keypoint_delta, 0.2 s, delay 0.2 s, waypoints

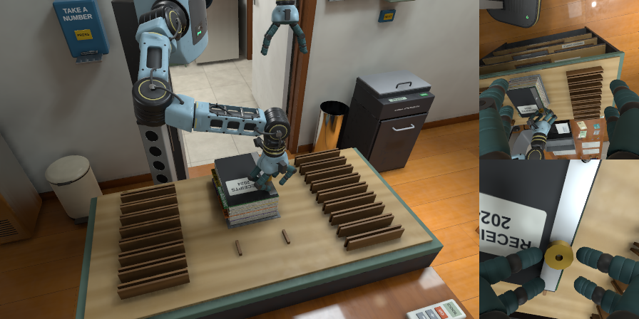R 84 666 660, 0 100 1, 86 0 51, 31, tips 19 -23 110, 19 24 109, -19 24 109, -19 -23 109. L 140 396 1025, 1 97 -23, 100 0 7, 112, tips 19 66 131, 19 -66 131, -19 -66 131, -19 66 131. Base. Camera 768, -1 65 76, 100 2 0

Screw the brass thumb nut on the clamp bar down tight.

R509499519548501469452500528t500500500i500500500m500500500r500501499 L500500500500500499500501500 B500500500
